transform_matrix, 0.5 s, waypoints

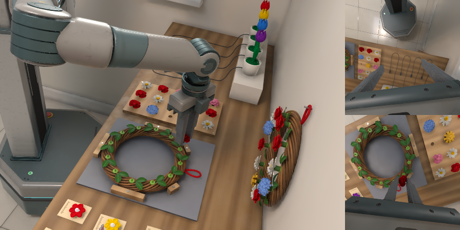R 507 -553 91, 0 1 -100, 77 64 0, 26. L 441 -10 313, 0 0 -100, 0 100 0, 128. Camera 346 -1194 728, 14 75 -65, 99 -8 12
right matrix: -0.644 0.765 -0.003 0.507 0.765 0.644 0.010 -0.553 0.009 0.004 -1.000 0.091; gripper: 0.026
left matrix: -1.000 0.000 -0.002 0.441 0.000 1.000 0.001 -0.010 0.002 0.001 -1.000 0.313; gripper: 0.128

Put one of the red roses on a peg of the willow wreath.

right matrix: -0.643 0.766 -0.002 0.511 0.766 0.643 -0.002 -0.611 0.000 -0.003 -1.000 0.091; gripper: 0.024
left matrix: -1.000 0.000 -0.001 0.441 0.000 1.000 0.001 -0.011 0.001 0.001 -1.000 0.313
